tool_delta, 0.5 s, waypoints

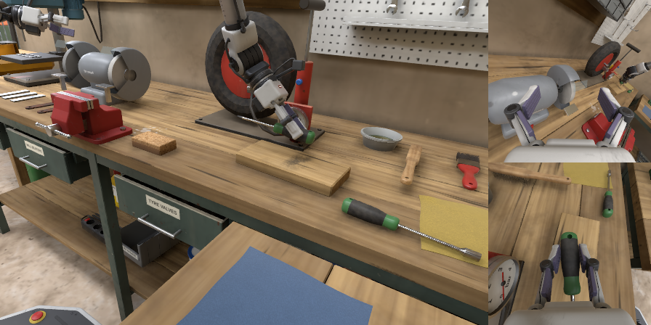R 140 251 698, 60 70 -38, -40 -15 -90, 32. L -585 72 1139, 94 20 26, 32 -39 -86, 96. Camera 1201, 2 44 90, 100 -4 0

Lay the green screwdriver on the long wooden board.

R523505554491517529468 L500500500
